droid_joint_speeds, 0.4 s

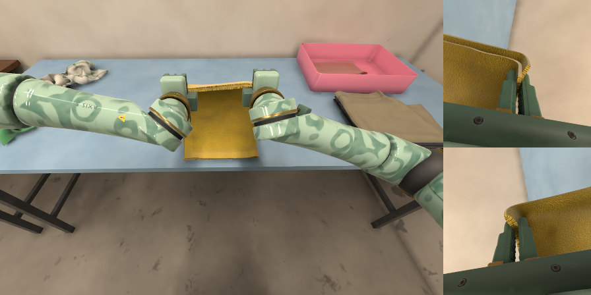R joints 73 28 -70 116 29 -104 15, 620 -93 220, 97 -1 -26, -26 -1 -97, 7. L joints 106 30 -108 118 43 -104 47, 612 100 214, 97 2 -26, 26 0 97, 5. Torso joints 257. Base. Head 0 50. Camera 178 0 487, 64 0 -77, 0 -100 0

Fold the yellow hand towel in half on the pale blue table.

[-0.02, 0.01, -0.02, -0.01, -0.03, 0.03, 0.01, 0.95, -0.02, -0.02, -0.03, -0.04, -0.04, 0.03, 0.02, 1.00, -0.002, 0.000, 0.000, 0.000, 0.00, 0.00]
